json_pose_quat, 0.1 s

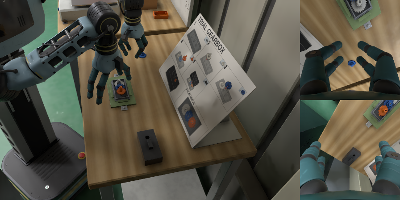R 465 93 1032, 0 0 -100, 0 100 0, 112, tips 19 -66 131, 19 66 131, -19 66 131, -19 -66 131. L 330 361 942, 0 0 -100, -95 -31 0, 30, tips 19 23 131, 19 -23 131, -19 -22 131, -19 23 131. Base. Camera 896 -305 1589, -39 56 -73, 79 61 4
{"right": {"position": [0.465, 0.093, 1.032], "rotation": [0.001, 0.000, -1.000, 0.001], "gripper": 0.112, "thumb": [0.019, -0.066, 0.131], "index": [0.019, 0.066, 0.131], "middle": [-0.019, 0.066, 0.131], "ring": [-0.019, -0.066, 0.131]}, "left": {"position": [0.330, 0.361, 0.942], "rotation": [0.002, -0.808, 0.589, 0.001], "gripper": 0.030, "thumb": [0.019, 0.023, 0.131], "index": [0.019, -0.023, 0.131], "middle": [-0.019, -0.022, 0.131], "ring": [-0.019, 0.023, 0.131]}, "base": [0.000, 0.000, 0.000]}

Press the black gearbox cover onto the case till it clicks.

{"right": {"rotation": [0.000, 0.000, -1.000, 0.001]}, "left": {"ring": [-0.019, 0.022, 0.131]}, "base": [0.019, -0.004, 0.115]}
